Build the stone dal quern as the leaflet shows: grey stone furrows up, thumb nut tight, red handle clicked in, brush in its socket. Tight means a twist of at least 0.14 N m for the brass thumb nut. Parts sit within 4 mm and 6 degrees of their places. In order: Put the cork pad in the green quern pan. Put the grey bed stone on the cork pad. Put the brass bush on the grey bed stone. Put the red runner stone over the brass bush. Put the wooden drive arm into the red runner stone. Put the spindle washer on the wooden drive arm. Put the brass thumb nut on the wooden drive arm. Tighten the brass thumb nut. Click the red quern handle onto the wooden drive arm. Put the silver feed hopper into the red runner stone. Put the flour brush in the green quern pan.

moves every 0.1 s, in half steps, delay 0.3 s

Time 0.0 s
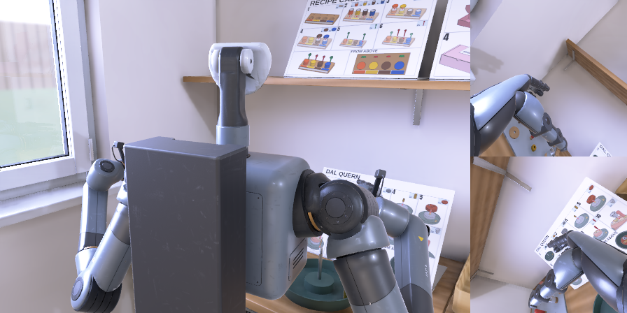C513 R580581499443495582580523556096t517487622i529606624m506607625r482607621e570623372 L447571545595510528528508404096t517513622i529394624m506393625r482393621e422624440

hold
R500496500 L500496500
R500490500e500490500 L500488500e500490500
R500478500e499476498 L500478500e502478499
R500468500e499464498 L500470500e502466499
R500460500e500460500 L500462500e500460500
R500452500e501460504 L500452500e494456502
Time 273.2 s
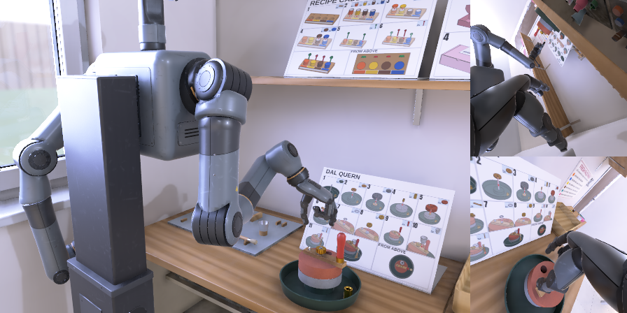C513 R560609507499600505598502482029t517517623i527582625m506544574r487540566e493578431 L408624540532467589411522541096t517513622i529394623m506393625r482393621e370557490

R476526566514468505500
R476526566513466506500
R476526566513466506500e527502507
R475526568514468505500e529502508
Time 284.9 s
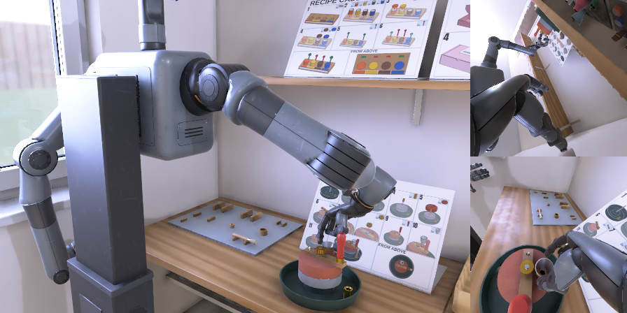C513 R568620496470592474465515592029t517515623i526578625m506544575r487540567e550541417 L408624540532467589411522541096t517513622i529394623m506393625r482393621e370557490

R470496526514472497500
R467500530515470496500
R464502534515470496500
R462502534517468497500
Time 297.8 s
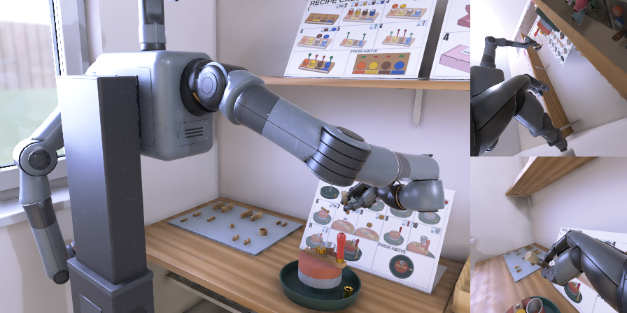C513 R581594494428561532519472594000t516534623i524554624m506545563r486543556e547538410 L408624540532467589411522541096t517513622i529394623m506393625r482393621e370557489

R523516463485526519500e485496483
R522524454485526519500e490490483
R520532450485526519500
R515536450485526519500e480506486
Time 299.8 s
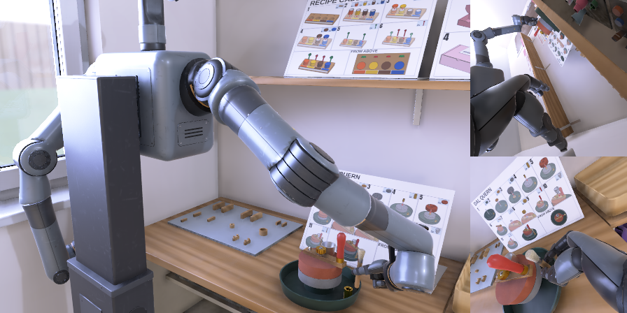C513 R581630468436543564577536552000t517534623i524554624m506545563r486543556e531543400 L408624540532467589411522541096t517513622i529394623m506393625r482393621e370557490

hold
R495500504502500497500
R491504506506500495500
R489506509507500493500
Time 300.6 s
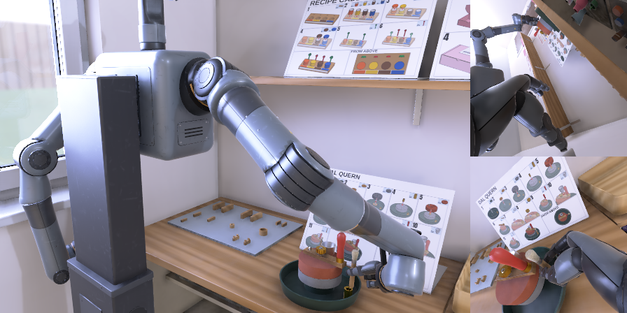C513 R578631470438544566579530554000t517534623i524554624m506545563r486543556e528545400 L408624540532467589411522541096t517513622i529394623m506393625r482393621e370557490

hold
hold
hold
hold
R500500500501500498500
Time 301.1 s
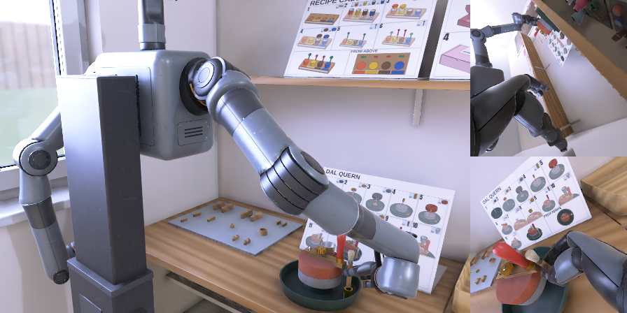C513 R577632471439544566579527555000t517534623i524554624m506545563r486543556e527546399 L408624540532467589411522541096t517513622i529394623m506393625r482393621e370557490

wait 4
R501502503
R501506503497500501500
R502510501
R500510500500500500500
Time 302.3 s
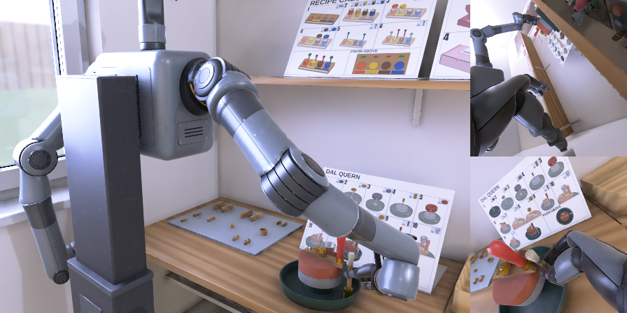C513 R577634471439544566579527554000t517534623i524554624m506545563r486543556e527548401 L408624540532467589411522541096t517513622i529394623m506393625r482393621e370557490

R500510500
R500512500
R500512500
R500510500
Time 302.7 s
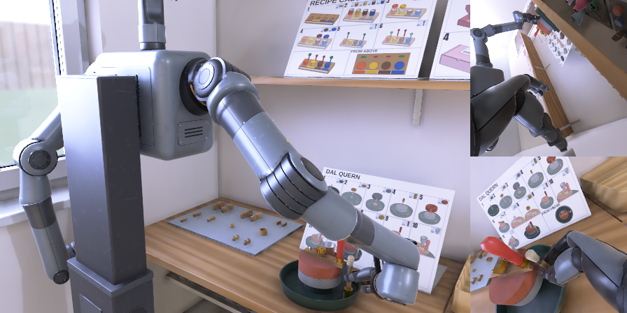C513 R577636471439544566579527555000t517534623i524554624m506545563r486543556e527550402 L408624540532467589411522541096t517513622i529394623m506393625r482393621e370557490

R500510500
R500510500
R500510500
R500512500
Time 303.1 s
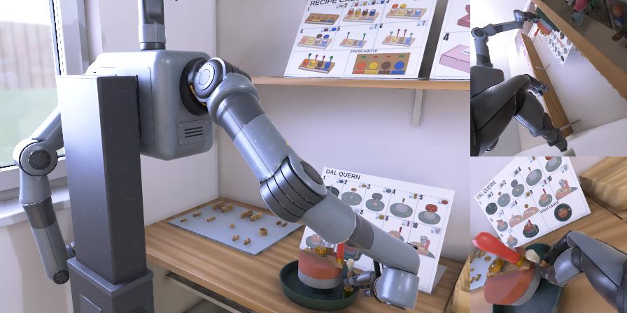C513 R577639471439544566579527555000t517534623i524554624m506545563r486543556e527552404 L408624540532467589411522541096t517513622i529394623m506393625r482393621e370557490

R499510502
hold
R500502500
hold
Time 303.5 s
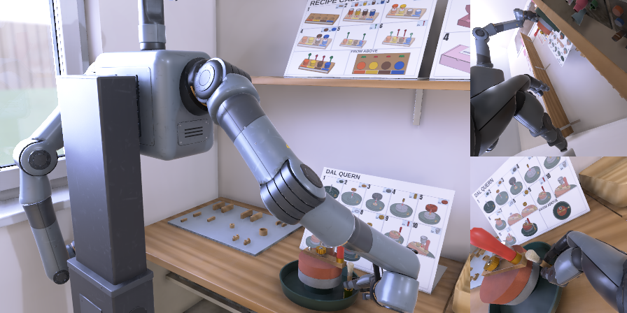C513 R577641471439544566579527555000t517534623i524554624m506545563r486543556e527554405 L408624540532467589411522541096t517513622i529394623m506393625r482393621e370557490

hold
Rt502509497i499491496
Rt499500500i500499500
Rt500499500i500501500
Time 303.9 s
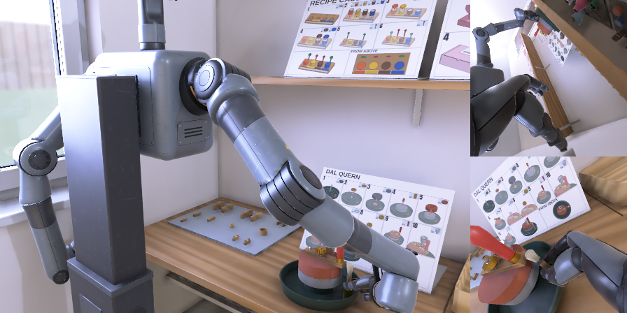C513 R577641471439544566579527555000t517534623i524554624m506545563r486543556e527554406 L408624540532467589411522541096t517513622i529394623m506393625r482393621e370557490

Rt500499500i500502500
Rt501499500i500502500
Rt500498500i500503500
Rt500492500i501510500m500499504r500499504
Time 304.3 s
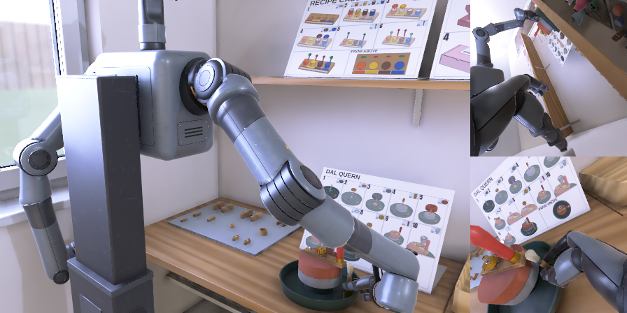C513 R577642471439544566579527555002t516532623i524556625m506545563r486543556e527554406 L408624540532467589411522541096t517513622i529394623m506393625r482393621e370557490

Rt500492500i501511500m500498507r500499505
Rt501495500m500499508r500499505
Rt500499500m500500506r500499506
Rm500501505r500499505
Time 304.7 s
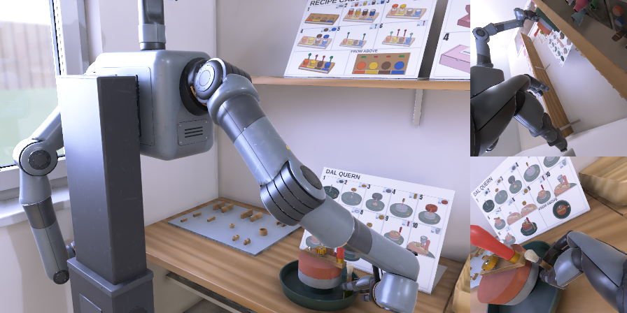C513 R577642471439544566579527555012t516526623i525564624m506544567r487542559e527554406 L408624540532467589411522541096t517513622i529394623m506393625r482393621e370557490

Rr500499504
Rm500500502
hold
hold
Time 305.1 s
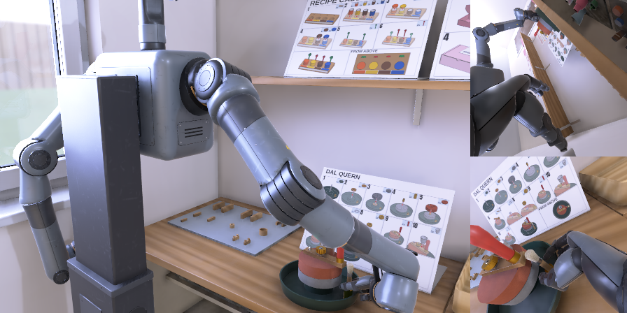C513 R577642471439544566579527555015t517525623i525568625m506544574r487540566e527554406 L408624540532467589411522541096t517513622i529394623m506393625r482393621e370557490

R500498500
R505494493
R514488483
R525480471
R536472462e518482495
R539458454e518472488
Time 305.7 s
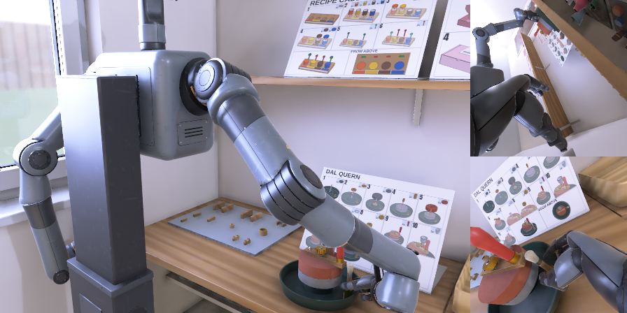C513 R578640470439544566579527554015t517525623i525568625m506544575r487540566e528553405 L408624540532467589411522541096t517513622i529394623m506393625r482393621e370557490

R534442451e510462478
R524436456e504458473
R515438464
R508450474
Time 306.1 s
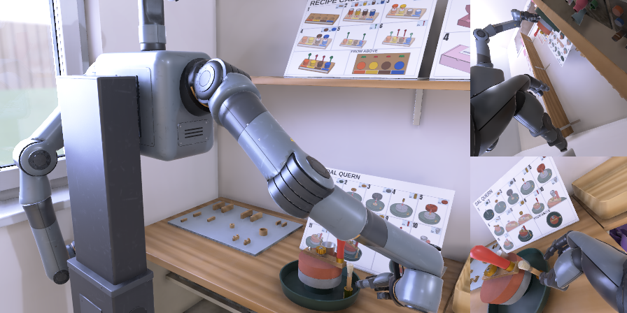C513 R586631460440545566579527554015t517525623i525568625m506544575r487540566e531547402 L408624540532467589411522541096t517513622i529394623m506393625r482393621e370557489

R505464482e489488485
R504478488e487500491
hold
R500498500
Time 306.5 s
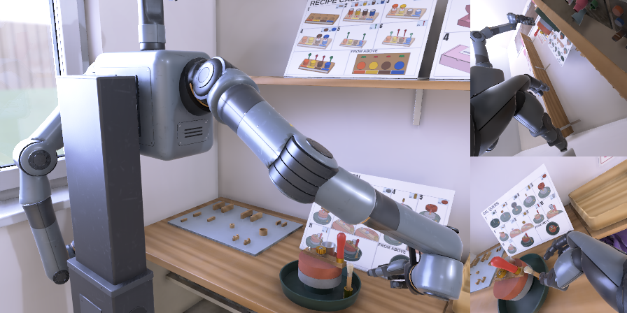C513 R589620453440545566580527554015t517525623i525568625m506544575r487540566e529540397 L408624540532467589411522541096t517513622i529394623m506393625r482393621e370557489

hold
hold
hold
hold
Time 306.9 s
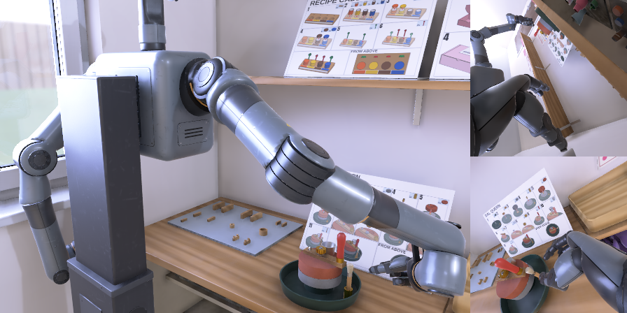C513 R589619453440544566579527554015t517525623i525568625m506544575r487540566e529541397 L408624540532467589411522541096t517513622i529394623m506393625r482393621e370557489

hold
hold
hold
hold
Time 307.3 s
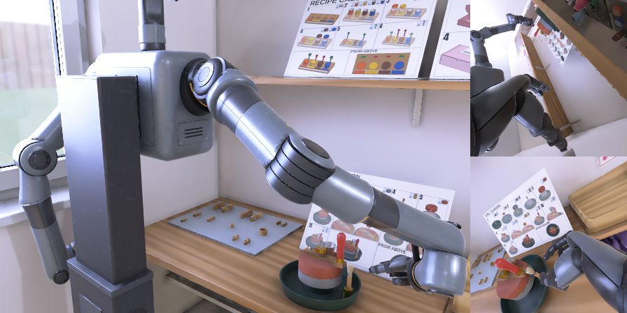C513 R589619453439544566579527554015t517525623i525568625m506544575r487540566e529541397 L408624540532467589411522541096t517513622i529394623m506393625r482393621e370557489

hold
hold
hold
hold
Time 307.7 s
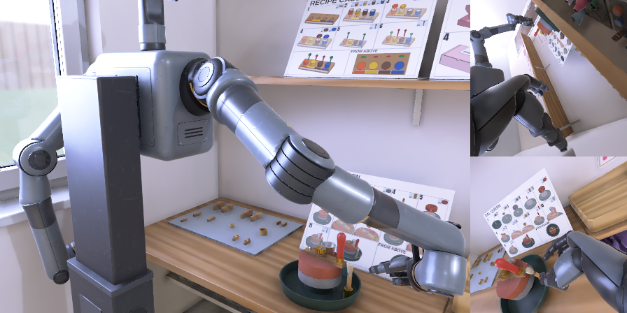C513 R589619453439544566579527554015t517525623i525568625m506544575r487540566e529541397 L408624540532467589411522541096t517513622i529394623m506393625r482393621e370557489

done
